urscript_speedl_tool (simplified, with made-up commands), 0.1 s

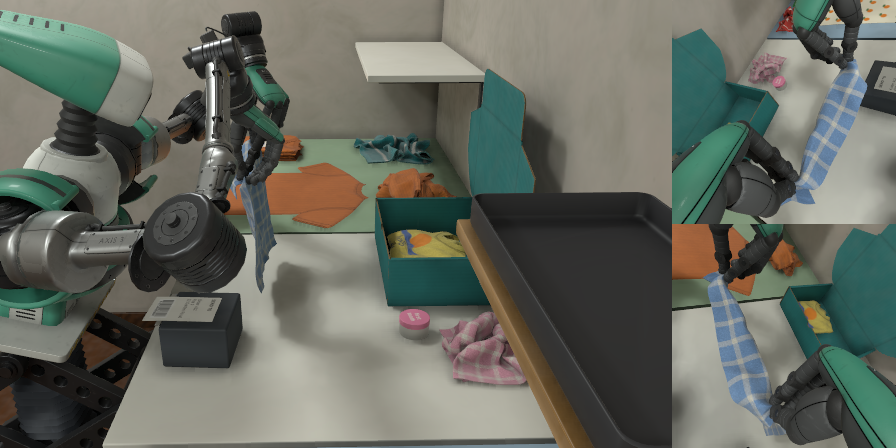R -156 349 1030, -24 97 -2, 73 20 65, 0, tips 16 39 123, 22 49 125, 3 47 125, -12 47 121, -28 49 110. L -162 337 1226, -24 97 -1, -78 -19 59, 0, tips 13 -41 123, 22 -50 126, 6 -49 126, -13 -47 122, -28 -49 109. Base. Camera 1418, 0 40 92, 100 0 0

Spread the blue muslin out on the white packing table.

right: speedl(in_tool([0.000, 0.000, 0.000, 0.00, 0.00, 0.00]), a=5)
right: rq_move(255)
right: set_thumb([0.000, 0.000, 0.000])
right: set_index([0.000, 0.000, 0.000])
right: set_middle([0.000, 0.000, 0.000])
right: set_ring([0.000, 0.000, 0.000])
right: set_little([0.000, 0.000, 0.000])
left: speedl(in_tool([0.000, 0.000, 0.000, 0.00, 0.00, 0.00]), a=5)
left: rq_move(254)
left: set_thumb([0.000, 0.000, 0.000])
left: set_index([0.000, 0.000, 0.000])
left: set_middle([0.000, 0.000, 0.000])
left: set_ring([0.000, 0.000, 0.000])
left: set_little([0.000, 0.000, 0.000])
set_base([0.000, 0.000, 0.00])
